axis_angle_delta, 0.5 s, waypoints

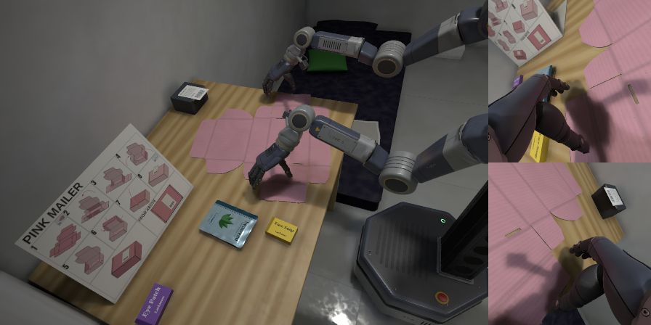R 706 -235 829, -3 -11 -99, 88 47 -8, 96, tips 15 -8 124, 21 102 125, 4 105 125, -13 107 122, -28 104 102. L 593 208 826, -14 17 -98, -87 -48 4, 96, tips 15 12 123, 21 -105 125, 4 -107 125, -13 -107 121, -28 -105 102. Base. Camera 349 751 1613, 34 -56 -76, -91 -38 -14

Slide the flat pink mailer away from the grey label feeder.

right position: 0.7 0.4 -0.8; thumb: 0.0 -0.4 -0.1; index: 0.0 0.4 -0.1; middle: 0.0 0.2 0.0; ring: 0.0 0.1 0.0; little: 0.1 0.0 0.0
left position: 1.1 0.4 -0.4; thumb: 0.0 0.0 0.0; index: 0.0 -0.1 0.0; middle: 0.0 0.1 0.0; ring: 0.0 0.0 0.1; little: 0.0 0.0 0.0
base: 0.0 0.0 0.0
